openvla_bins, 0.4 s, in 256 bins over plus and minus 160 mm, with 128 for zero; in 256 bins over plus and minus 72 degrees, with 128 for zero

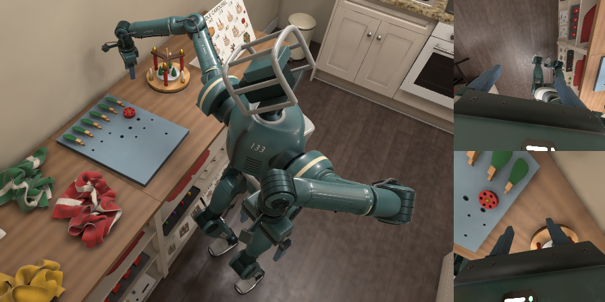R -434 -357 1611, -9 62 78, -46 -72 52, 67. L 80 203 852, -8 62 78, -61 -65 46, 110. Base. Camera 1232, 8 -62 -78

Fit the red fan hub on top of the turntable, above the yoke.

127 197 115 125 155 161 167 128 128 128 128 128 128 255 128 128 128
